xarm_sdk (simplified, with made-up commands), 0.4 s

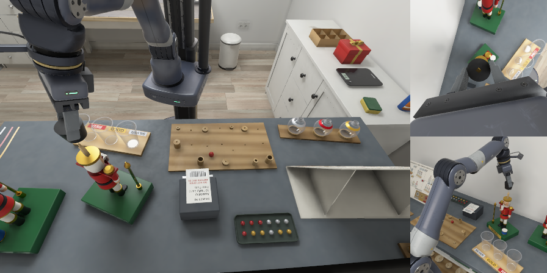R 658 63 363, 28 -21 -94, -60 -80 1, 49. Base. Camera 839 378 667, -59 -13 -79, -25 97 3
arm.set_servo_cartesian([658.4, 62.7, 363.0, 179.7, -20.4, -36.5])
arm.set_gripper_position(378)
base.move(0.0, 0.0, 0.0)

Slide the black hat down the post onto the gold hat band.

arm.set_servo_cartesian([664.1, 59.6, 343.0, 179.7, -20.3, -36.5])
arm.set_gripper_position(305)
